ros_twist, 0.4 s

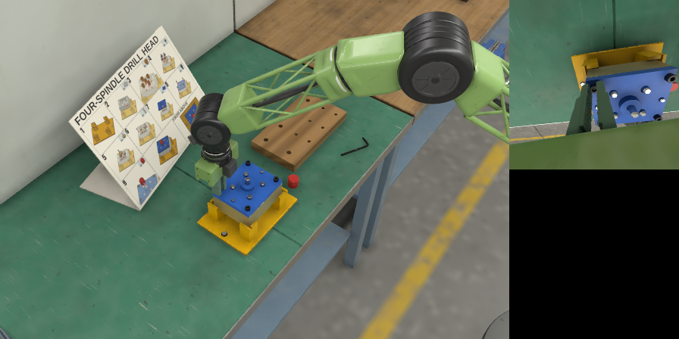R 1028 259 109, 0 0 -100, -12 -99 0, 10. Base. Camera 586 1025 1202, 27 -60 -75, -91 -42 0

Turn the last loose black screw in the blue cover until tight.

twist: {linear: {x: 0.000, y: 0.000, z: 0.000}, angular: {x: 0.00, y: 0.00, z: -1.51}}
gripper: {position: 0.000}
cmd_vel: {linear: {x: 0.000, y: 0.000}, angular: {z: 0.000}}
